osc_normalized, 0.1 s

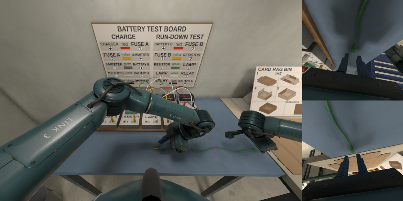R 345 -482 41, -1 -65 -76, 100 -1 -1, 24. L 346 -47 40, 1 61 -79, -100 1 0, 24. Base. Head 0 38. Camera 116 0 473, 79 0 -62, 0 -100 0

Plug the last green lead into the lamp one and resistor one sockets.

[-0.003, 0.005, -0.040, 0.000, 0.000, 0.000, 0.57, 0.006, -0.003, -0.033, 0.000, 0.000, 0.000, 0.56, 0.000, 0.000, 0.000, 0.000, 0.000]
